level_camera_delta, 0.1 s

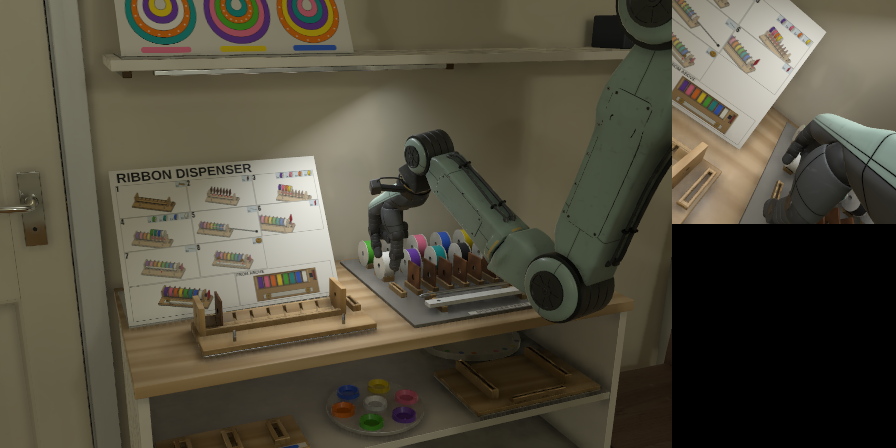R 99 448 1311, -1 100 1, -35 -1 94, 36, tips 19 18 149, 20 94 150, 8 52 90, -13 48 80. Base. Camera 542, 0 28 96, 100 0 0

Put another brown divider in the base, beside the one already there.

R538502521500501499501t500500500i500500500m500500499r500500500 B500500500
